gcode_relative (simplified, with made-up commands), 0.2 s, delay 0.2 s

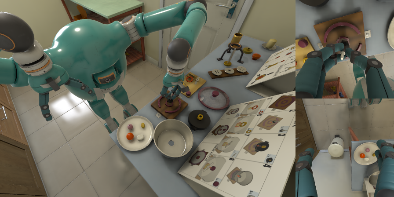R 303 -217 1074, 0 0 -100, 0 100 0, 126, tips 0 -75 146, 12 74 147, -12 74 147. L 464 125 949, -3 0 -100, -30 -95 1, 0, tips 0 9 145, 12 -9 147, -12 -5 145. Base. Camera 683 -198 1422, -47 40 -79, 69 72 -5

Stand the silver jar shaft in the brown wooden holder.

G4 P0
